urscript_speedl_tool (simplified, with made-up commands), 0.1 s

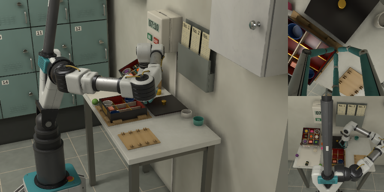R 18 959 1966, 6 100 7, 49 3 -87, 13, tips 0 -13 199, 11 7 199, -11 6 200. Base. Camera 1047, 0 43 90, 100 0 0

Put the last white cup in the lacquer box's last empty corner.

speedl(in_tool([0.077, 0.012, 0.010, 0.02, 0.05, 1.11]), a=5)
rq_move(236)
set_thumb([0.000, 0.000, 0.000])
set_index([0.000, 0.000, 0.000])
set_middle([0.000, 0.000, 0.000])
set_base([0.000, 0.000, 0.00])
